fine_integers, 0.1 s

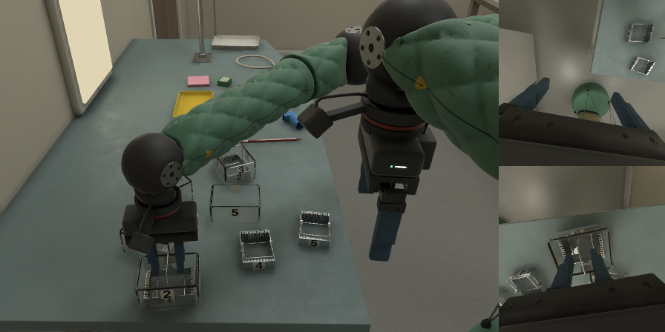R 937 192 66, 0 0 -100, 98 21 0, 31. L 640 276 280, 0 0 -100, 0 -100 0, 110. Camera 744 686 615, 9 -82 -56, -99 -11 0
93731,19180,6615,19696,24465,70,3050,63994,27630,27960,31413,21,-43,11000

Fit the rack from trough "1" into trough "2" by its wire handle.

93680,19156,8116,19700,24461,90,3050,64002,27637,27955,31421,21,-27,11000
